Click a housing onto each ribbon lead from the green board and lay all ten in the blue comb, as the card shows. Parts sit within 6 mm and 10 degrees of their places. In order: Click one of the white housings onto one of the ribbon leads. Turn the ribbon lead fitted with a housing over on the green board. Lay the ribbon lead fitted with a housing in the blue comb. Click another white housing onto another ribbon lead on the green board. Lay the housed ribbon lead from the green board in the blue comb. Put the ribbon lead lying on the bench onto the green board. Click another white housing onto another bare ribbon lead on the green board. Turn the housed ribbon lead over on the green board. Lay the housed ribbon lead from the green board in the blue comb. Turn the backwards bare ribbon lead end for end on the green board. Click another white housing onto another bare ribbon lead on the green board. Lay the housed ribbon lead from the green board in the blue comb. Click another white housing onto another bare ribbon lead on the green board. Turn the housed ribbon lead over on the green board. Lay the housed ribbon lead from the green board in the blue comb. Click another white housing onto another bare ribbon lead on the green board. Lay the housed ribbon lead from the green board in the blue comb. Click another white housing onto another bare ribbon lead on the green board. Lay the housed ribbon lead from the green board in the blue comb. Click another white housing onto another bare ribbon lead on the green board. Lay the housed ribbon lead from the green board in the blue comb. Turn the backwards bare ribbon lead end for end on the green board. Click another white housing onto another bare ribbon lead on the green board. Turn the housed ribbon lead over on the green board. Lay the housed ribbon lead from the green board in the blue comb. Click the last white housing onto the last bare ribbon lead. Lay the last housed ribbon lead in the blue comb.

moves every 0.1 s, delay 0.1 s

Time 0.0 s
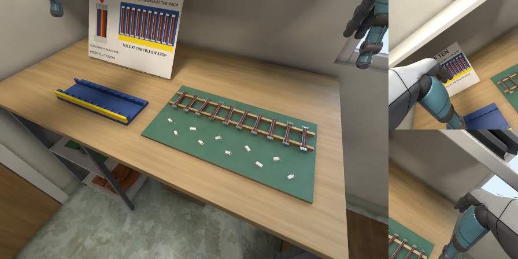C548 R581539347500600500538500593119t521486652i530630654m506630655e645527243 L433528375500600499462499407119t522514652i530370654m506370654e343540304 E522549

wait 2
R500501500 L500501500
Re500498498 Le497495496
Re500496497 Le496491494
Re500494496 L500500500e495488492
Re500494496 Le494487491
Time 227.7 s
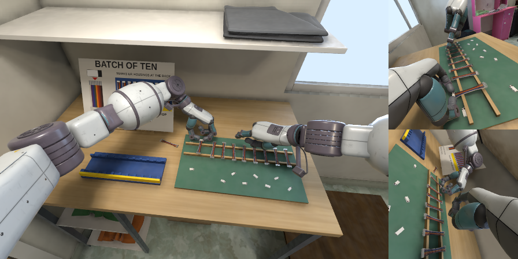C544 R556630364511590542420483557000t544596617i540636650m507550580e657539265 L503652384504595468400505504002t524459634i527427636m509446592e409585319 E500546

Lt501496497i501504497m500501496
Lt501495498
Lt501494498i501506498m500500496
Lm500500496
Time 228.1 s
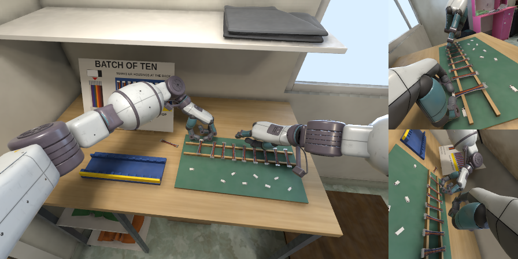C544 R556630364511590542420483557000t544596617i540636650m507550580e657539265 L503652384504595468400505504002t524459633i527427635m509447588e409585319 E500546

L499499500m500500496
L497492499m500500496e494493502
L491484498
L476475496m500500496
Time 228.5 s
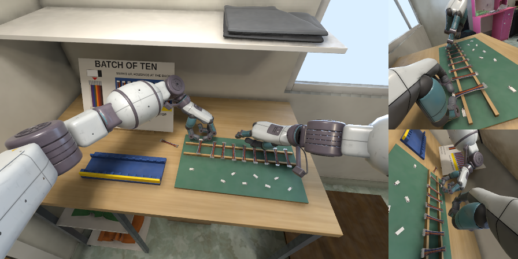C544 R556630364511590542420483557000t544596617i540636650m507550580e657539265 L502648383503595468400505504002t524459633i527428636m509447583e406583319 E500546

L459472492501500500500
L446473490502500500500e449487483
L439478488503500500500m500498498e446487478
L437484488503500499500e448490474
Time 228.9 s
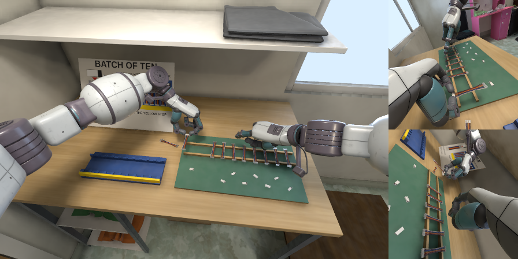C544 R556630364511590542420483557000t544596617i540636650m507550580e657539265 L482638380503596472400505504002t524459633i527428636m509446580e387578313 E500546

L436487488503500499500e451491472
L436491488503500499500e454492471
L436493487503500500500e457491470
L435496487502500500500e460492469
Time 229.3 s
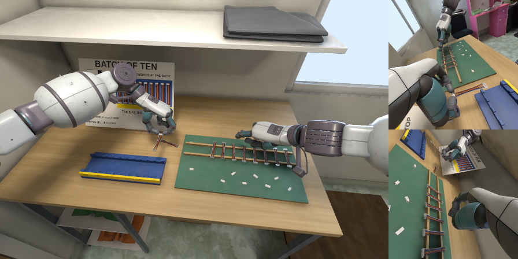C544 R556630364510590542420483557000t544596617i540636650m507550580e657539265 L456634375504597477400505504003t524459633i527428636m509445579e367574300 E500546

L435496488502500500500e463491468
L435499488503500500500e466491467
L436499488503500499500e468490467
L436503487503500499500e471491468
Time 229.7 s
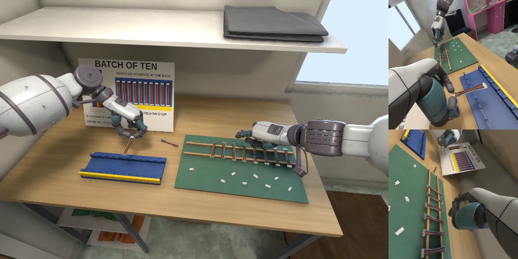C544 R556630364511590543420482557000t544596617i540636650m507550580e657539265 L430633370505598482400506504003t524459633i527428636m509445579e353571286 E500546

L437506487503500500500e475494470
L439508489e479493472
L444513490501500500500e484495478
L460516493
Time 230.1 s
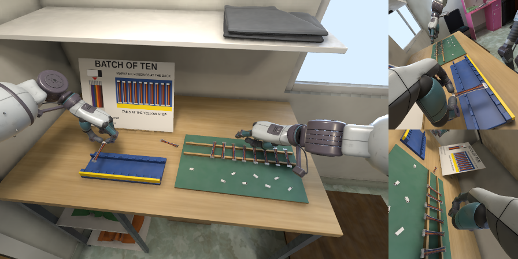C544 R556630364511590543420483557000t544596617i540636650m507550580e657539265 L405636365506599486400507504003t524459633i527428636m509445579e343568275 E500546

L478515496
L492509499
hold
hold
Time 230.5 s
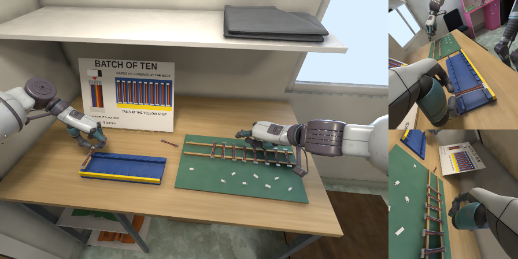C544 R556630364511590542420483557000t544596617i540636650m507550580e657539265 L399640364506599486400507504003t524459633i527428636m509445579e342568273 E500546

hold
hold
L500503500500500501500
L500505501499499502500
L500508502498497504500
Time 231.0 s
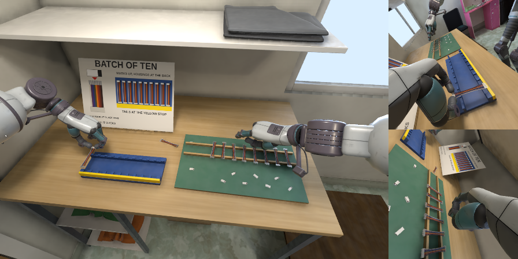C544 R556630364511590542420483557000t544596617i540636650m507550580e657539265 L399641364505599486400506504003t524459633i527428636m509445579e343569273 E500546

L500509503498496504500
L500511502498497504500
L501511502498497503500
L501510501499498502500
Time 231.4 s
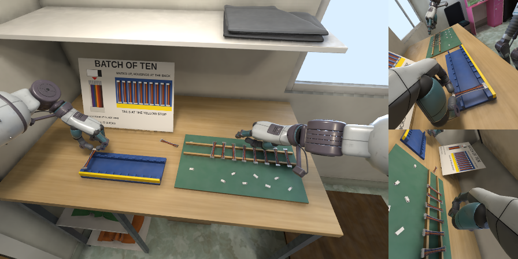C544 R556630364511590542420483557000t544596617i540636650m507550580e657539265 L398644365500598482400500500003t524459633i527428636m509445579e344570275 E500546

L500508501
hold
hold
hold
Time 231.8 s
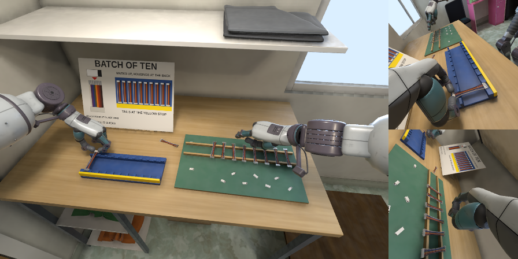C544 R556630364511590542420483557000t544596617i540636650m507550580e657539265 L398647365500598482400499498003t524459633i527428636m509445579e345570275 E500546

L500501499499500499500
L500501499499501498500
L499502500499501498500
L499503501
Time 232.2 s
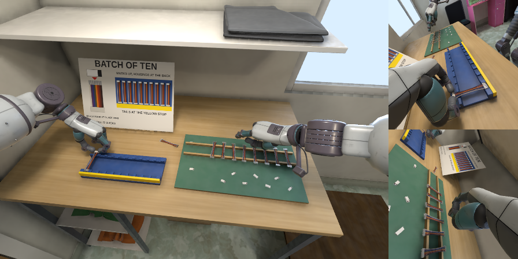C544 R556630364511590542420483557000t544596617i540636650m507550580e657539265 L398647365501598481400501499003t524459633i527428636m509445579e345571275 E500546

hold
hold
hold
Lt501496498i501505497
Lt500499499i500502499
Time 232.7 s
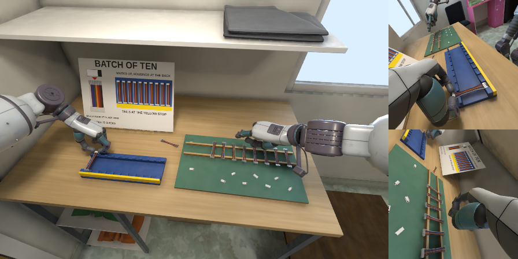C544 R556630364511590542420483557000t544596617i540636650m507550580e657539265 L398648365502598481400501499003t524459633i527428636m509445579e345571276 E500546

Lt500501500i500499500
hold
Lt500501500i500498500
Lt500503500i499495500m500501505
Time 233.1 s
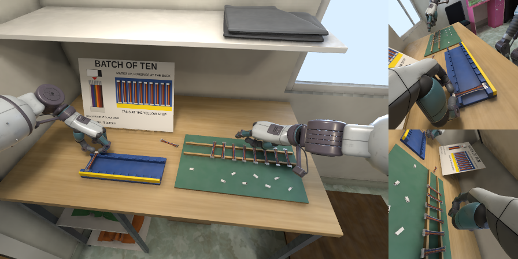C544 R556630364511590542420483557000t544596617i540636650m507550580e657539265 L398648365502598481400501499004t524460633i527427636m509445579e345571275 E500546

Lt500502500m500500507
Lt500501500m500500507
Lt500499500m500500508
Lm500500506
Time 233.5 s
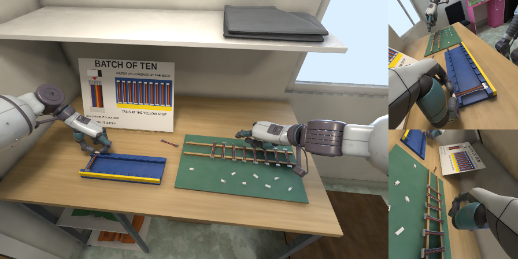C544 R556630364511590542420483557000t544596617i540636650m507550580e657539265 L398648365502598481400501499008t524462633i526422636m509445586e345571275 E500546

L500499500m500500505
L500498500i500500499
L500496500
L500493499
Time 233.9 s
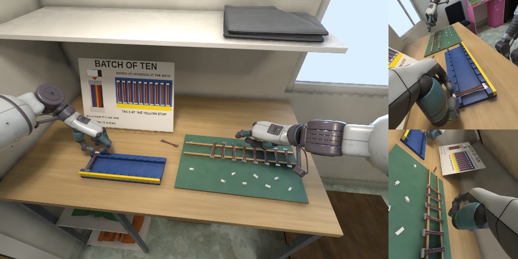C544 R556630364511590542420483557000t544596617i540636650m507550580e657539265 L398647365502598481400501499007t524461633i526422635m509445592e345571275 E500546

L500490499
L500487500
L500487500
L500491500
